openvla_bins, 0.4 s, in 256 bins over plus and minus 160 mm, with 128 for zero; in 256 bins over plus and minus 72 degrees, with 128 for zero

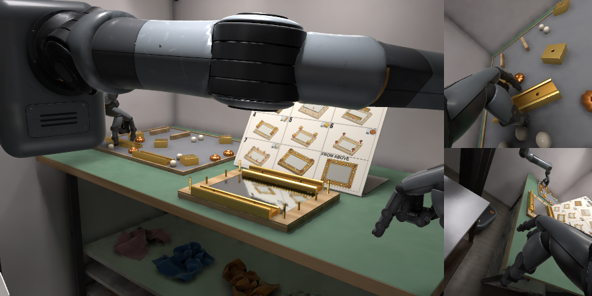R 291 137 644, -2 97 24, -62 -21 75, 71, tips 17 -13 122, 29 105 124, 6 43 75, -13 40 67. L -361 -30 1590, -1 97 24, -52 21 -83, 34, tips 17 -12 124, 27 -81 125, 6 -44 75, -13 -40 67. Base. Camera 393, 1 -97 -25

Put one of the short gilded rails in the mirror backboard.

128 128 128 128 128 128 186 128 128 128 128 128 128 128 128 128 128 128 128 129 131 129 128 128 128 76 128 124 128 127 133 128 128 128 128 128 128 128 128 128 128
